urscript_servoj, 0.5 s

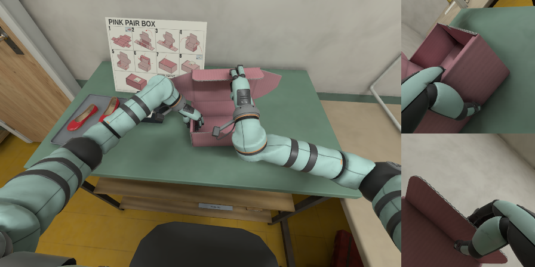R joints 51 37 -64 116 -25 -84 115, 538 -42 1091, 93 15 -34, 33 5 94, 20, tips 13 25 104, 18 57 105, 3 57 105. L joints 50 27 -35 72 103 -90 -30, 519 81 871, 0 1 -100, 0 100 1, 5, tips 14 -31 104, 18 -48 103, 4 -48 103. Torso joints 289. Base. Head 6 50. Camera 111 8 1408, 58 6 -81, 10 -100 -1
servoj([0.8834, 0.6442, -1.1107, 2.0173, -0.4349, -1.4699, 2.0009]) # right
rq_move(193) # right
set_thumb([0.013, 0.025, 0.104]) # right
set_index([0.018, 0.057, 0.105]) # right
set_middle([0.003, 0.057, 0.105]) # right
servoj([0.8724, 0.4658, -0.6100, 1.2553, 1.8003, -1.5783, -0.5293]) # left
rq_move(240) # left
set_thumb([0.014, -0.031, 0.104]) # left
set_index([0.018, -0.048, 0.103]) # left
set_middle([0.004, -0.048, 0.103]) # left
set_torso([0.289])
set_base([0.000, 0.000, 0.0000])
set_head([0.0987, 0.8660])

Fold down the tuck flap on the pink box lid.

servoj([0.9033, 0.6450, -0.9885, 2.2502, -0.0683, -1.6458, 1.7868]) # right
rq_move(206) # right
set_index([0.017, 0.053, 0.105]) # right
set_middle([0.003, 0.053, 0.105]) # right
servoj([0.8698, 0.4646, -0.6046, 1.2511, 1.8080, -1.5769, -0.5397]) # left
rq_move(255) # left
set_thumb([0.016, -0.049, 0.097]) # left
set_index([0.017, -0.039, 0.100]) # left
set_middle([0.004, -0.047, 0.103]) # left
set_base([0.000, 0.000, 0.0001])
